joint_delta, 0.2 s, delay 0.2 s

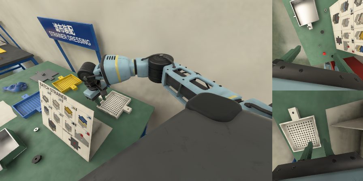R joints 105 13 -93 75 -93 86 -147, 541 -40 145, 0 0 -100, -50 87 0, 34. L joints 0 128 26 104 125 -84 27, 422 387 376, 0 0 -100, 0 -100 0, 110. Torso joints 464. Base. Head -32 46. Camera 145 -42 583, 59 -36 -72, -52 -85 0

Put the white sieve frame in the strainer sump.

R459491479478470459492500 B500500500
